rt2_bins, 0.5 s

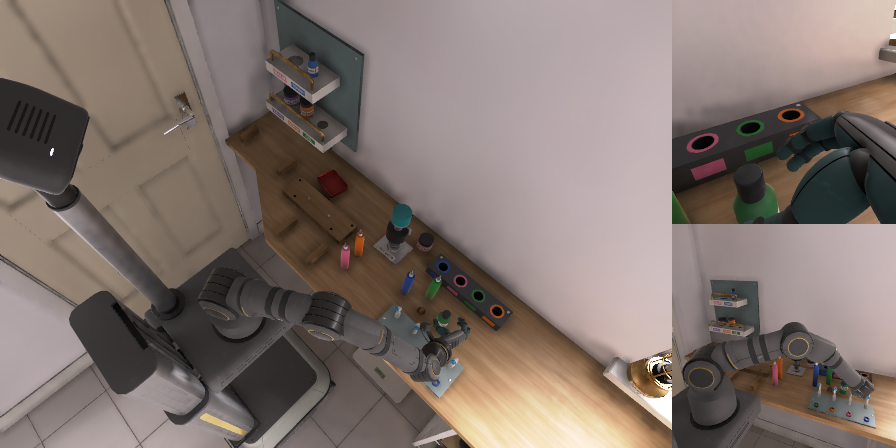R 482 -400 79, 54 55 -64, 71 -70 0, 55, tips 13 5 105, 18 74 105, 3 73 106. Base. Camera -9 -433 1223, 36 37 -86, 72 -70 1

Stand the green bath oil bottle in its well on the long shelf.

0 135 135 116 128 128 128 184 128 137 128 128 115 128 128 116 128 128 128 128
